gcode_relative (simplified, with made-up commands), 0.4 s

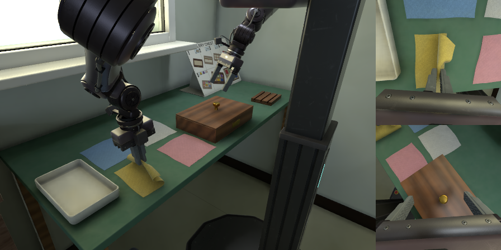R 274 -180 184, 27 38 -88, 82 -57 0, 110. L 277 263 63, -2 -13 -99, -16 -98 13, 7. Base. Camera -196 668 482, 53 -72 -45, -81 -59 0

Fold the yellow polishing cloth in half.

T2 G91 G1 X1.1 Y11.0 Z-10.5 A-6.2 B1.3 C-0.1 S6.3
